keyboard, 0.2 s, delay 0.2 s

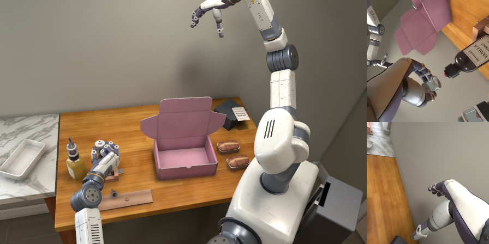R 136 545 1051, 0 100 0, -85 0 52, 96, tips 15 -12 123, 21 106 124, 4 106 125, -13 107 122, -28 104 102. L -216 855 713, -47 3 88, -88 -4 -47, 27, tips 15 -26 124, 24 -68 126, 6 -68 125, -10 -43 56, -22 -42 51. Base. Camera 1900, 6 70 71, 100 -9 0

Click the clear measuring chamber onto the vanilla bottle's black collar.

L> f9 w6 i2 j1 x15
